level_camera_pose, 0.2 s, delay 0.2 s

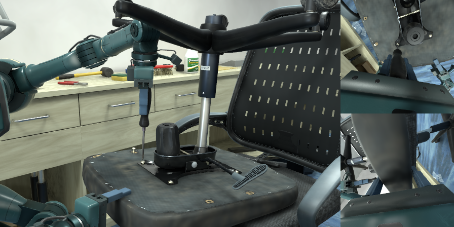R -108 380 686, 61 9 79, -8 100 -5, 73. L -74 184 883, -6 99 12, 3 12 -99, 30. Camera 988, 0 22 98, 100 1 0
R473595422561509579492600495073 L482546471494599512503512401030

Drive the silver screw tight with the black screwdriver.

R473595422560509579492600495063 L482546470494599512581511442000
